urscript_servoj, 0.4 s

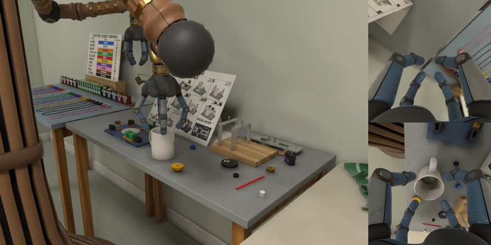R joints 88 53 -131 136 37 -94 97, 353 -231 119, 0 0 -100, 81 -59 0, 93, tips 0 -56 178, 57 1 179, 0 57 179, -56 0 179. L joints 60 65 -89 107 66 -98 42, 637 306 267, 0 0 -100, -100 5 0, 42, tips 0 31 179, 31 0 179, 0 -31 179, -31 0 179. Torso joints 522. Base. Camera -281 -1000 452, 66 68 -31, 72 -69 1
servoj([1.5293, 0.9197, -2.2879, 2.3679, 0.6446, -1.6417, 1.6855]) # right
rq_move(134) # right
set_thumb([0.000, -0.056, 0.178]) # right
set_index([0.057, 0.001, 0.179]) # right
set_middle([0.000, 0.057, 0.179]) # right
set_ring([-0.056, 0.000, 0.179]) # right
servoj([1.0514, 1.1350, -1.5586, 1.8748, 1.1550, -1.7052, 0.7367]) # left
rq_move(200) # left
set_thumb([0.000, 0.031, 0.179]) # left
set_index([0.031, 0.000, 0.179]) # left
set_middle([0.000, -0.031, 0.179]) # left
set_ring([-0.031, 0.000, 0.179]) # left
set_torso([0.522])
set_base([0.000, 0.000, 0.0000])

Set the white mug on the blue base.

servoj([1.5307, 0.9242, -2.3238, 2.3219, 0.6243, -1.5854, 1.8293]) # right
rq_move(133) # right
set_thumb([0.000, -0.057, 0.179]) # right
set_ring([-0.056, 0.000, 0.178]) # right
servoj([1.0504, 1.1352, -1.5587, 1.8734, 1.1549, -1.7050, 0.7363]) # left
set_index([0.031, 0.000, 0.178]) # left
set_middle([0.000, -0.031, 0.178]) # left
set_ring([-0.031, 0.000, 0.178]) # left
set_base([0.000, 0.000, 0.0003])
